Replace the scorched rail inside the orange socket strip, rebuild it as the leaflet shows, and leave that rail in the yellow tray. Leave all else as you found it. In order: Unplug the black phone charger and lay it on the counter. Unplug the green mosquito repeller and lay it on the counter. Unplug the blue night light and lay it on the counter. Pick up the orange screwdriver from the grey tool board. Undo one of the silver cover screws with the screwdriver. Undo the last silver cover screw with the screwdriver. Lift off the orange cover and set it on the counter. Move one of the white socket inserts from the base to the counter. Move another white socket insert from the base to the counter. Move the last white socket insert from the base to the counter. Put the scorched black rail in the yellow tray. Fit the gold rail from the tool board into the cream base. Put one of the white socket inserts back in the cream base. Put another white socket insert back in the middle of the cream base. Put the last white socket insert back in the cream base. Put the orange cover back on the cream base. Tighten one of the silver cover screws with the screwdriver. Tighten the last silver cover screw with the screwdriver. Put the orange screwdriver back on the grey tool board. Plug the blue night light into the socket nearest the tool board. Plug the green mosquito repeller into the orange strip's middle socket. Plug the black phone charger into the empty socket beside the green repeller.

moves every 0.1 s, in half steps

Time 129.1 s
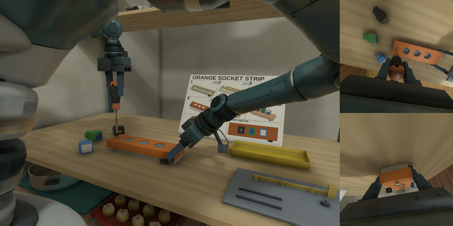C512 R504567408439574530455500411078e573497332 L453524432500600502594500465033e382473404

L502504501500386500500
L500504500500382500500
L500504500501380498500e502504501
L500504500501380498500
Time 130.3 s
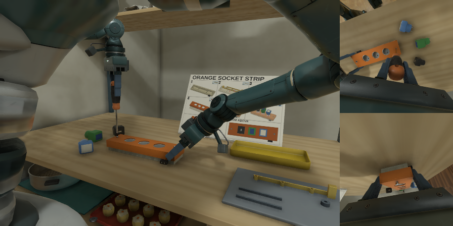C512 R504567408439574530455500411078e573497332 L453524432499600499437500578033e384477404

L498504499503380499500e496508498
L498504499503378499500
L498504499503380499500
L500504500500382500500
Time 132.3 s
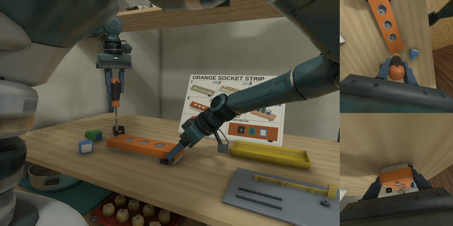C512 R504567408439574530455500411078e573496332 L453522432501600499409500458032e384479403

L500500500500616500500
L502500501499616502500
L502498501499616502500e501484503
L502498501498618499500
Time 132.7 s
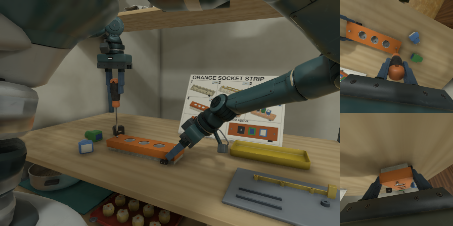C512 R504567408439574530455500411078e573497332 L453522432499600499409500542032e384477404

L500500500498618499500
L500500500500616500500
L502500501500616500500
L502500501500618500500e499486502
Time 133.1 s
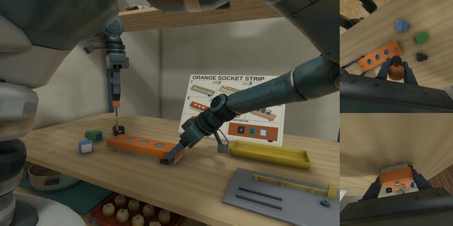C512 R504567408439574530455500411078e573497332 L453522432499600499472500596032e384476404

L500500500500618500500
L500498500500618500500
L501498498500618500500
L501500498500616500500
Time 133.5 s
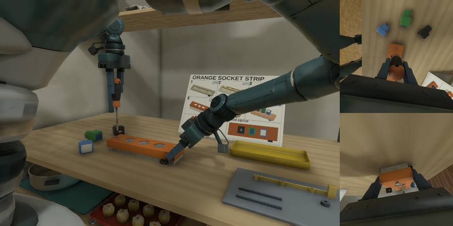C512 R504567408439574530455500411078e573497332 L453522432499600501555500583032e384474404

L501500498499616502500
L501500498499616502500e498492499
L500500500500616500500
L498500499498616499500
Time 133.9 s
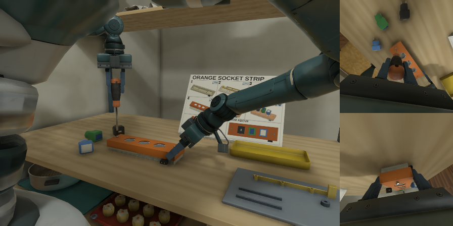C512 R504567408439574530455500411078e573496332 L453522432500600502599500514032e383473404

L499500497498618499500
L501500498500610500500e494494500
L500510500500568500500
L500516500500518500500
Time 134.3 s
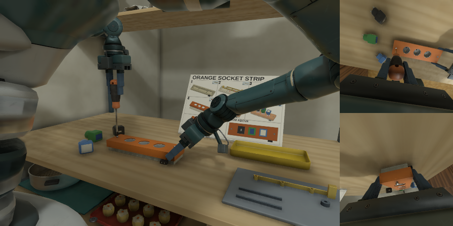C512 R504567408439574530455500411078e573497332 L453523432500600501588500453032e383473404

L499512502500456500500
L500506500500408500500
L500504500500386500500e504506500
L500504500500380500500
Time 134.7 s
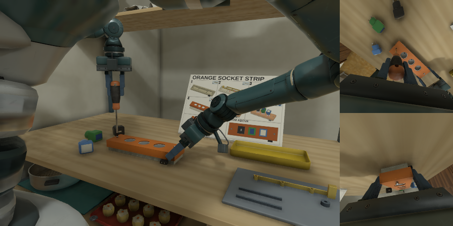C512 R504567408440574530455500411078e573496332 L453524432500600502599500516033e383474404

L500504500500380500500
L502504501500380500500e502502501
L500504500500380500500
L500504500501380498500
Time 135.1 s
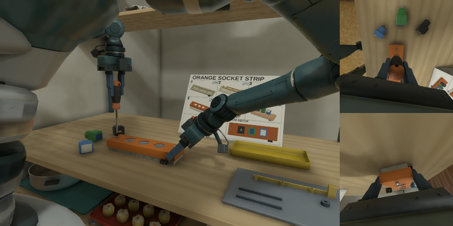C512 R504567408439574530455500411078e573497332 L453524432498600501550500586033e384475404

L499504502501380498500
L499504502500380500500
L499504502500378500500
L500504500501380498500e496504498
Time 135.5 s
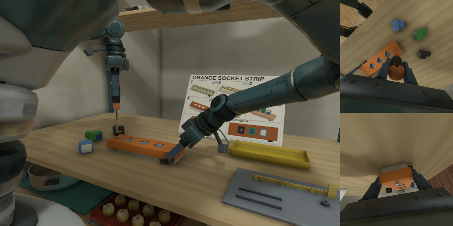C512 R504567408439574530455500411078e573497332 L453524432498600499465500594033e385477404

L498504499503380499500
L500504500502382501500
L499504502500380500500
L498504499501380498500
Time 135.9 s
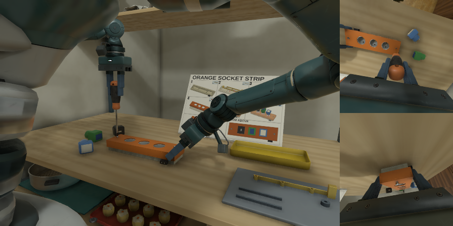C512 R504567408439574530455500411078e573497332 L453524432499600498406500534033e385478403

L498504499503380499500e494508498
L498504499502380501500
L500504500500378500500
L498504499500380500500
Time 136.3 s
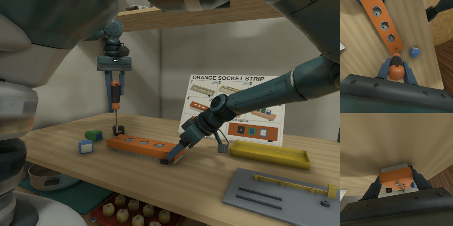C512 R504567408439574530455500411078e573497332 L453524432501600499414500449033e384480403

L498504499500380500500
L498504499500388500500e501510498
L500504500500428500500
hold
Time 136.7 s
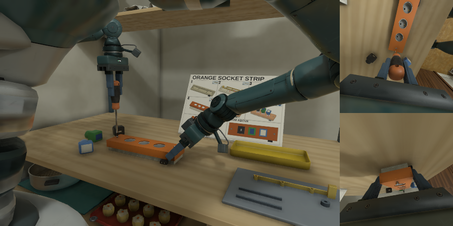C512 R504567408439574530455500411078e573496332 L453524432502600499461500408033e384482402

hold
hold
L500494500500510500500
L500486500500526500500
